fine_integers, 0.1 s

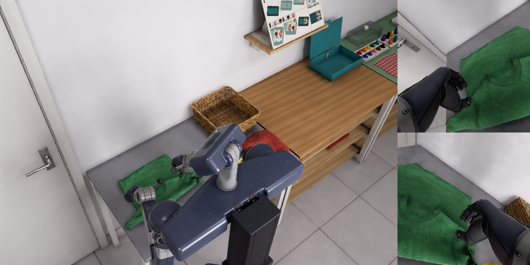R 494 -98 867, 3 7 -100, 100 -6 2, 27, tips 15 26 124, 21 68 126, 4 69 126, -13 69 122, -28 71 109. L 470 145 868, 4 -7 -100, -99 -13 -3, 26, tips 15 -27 124, 21 -68 125, 4 -68 125, -12 -69 122, -28 -71 109. Base. Camera -496 506 2389, 55 -41 -73, -60 -80 0
49450,-9822,86720,-22583,-21350,-1069,2744,1456,2591,12448,2094,6808,12580,393,6862,12569,-1279,6899,12154,-2787,7093,10930,47019,14480,86796,23408,-20486,1225,2618,1517,-2668,12413,2089,-6759,12526,396,-6814,12508,-1248,-6891,12166,-2789,-7086,10926,0,0,0

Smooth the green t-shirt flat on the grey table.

49827,-9034,85565,-22844,-21038,-1197,2754,1452,2556,12454,2091,6812,12582,396,6855,12572,-1282,6892,12158,-2777,7142,10928,46973,13498,85649,24305,-19468,1368,2829,1526,-2499,12448,2087,-6824,12528,397,-6867,12507,-1250,-6885,12169,-2782,-7070,10924,-5,-19,-1
